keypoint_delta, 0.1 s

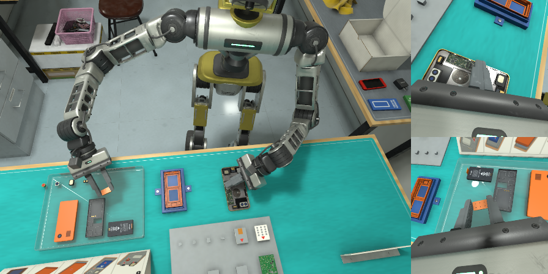R -276 760 220, 35 69 -63, -88 0 -48, 29. L 129 816 261, -68 69 -23, -32 0 95, 0. Base. Camera 840, 5 88 48, 100 -6 0

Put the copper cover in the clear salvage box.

R467502506452499471499499504 L499507499502503507505504499
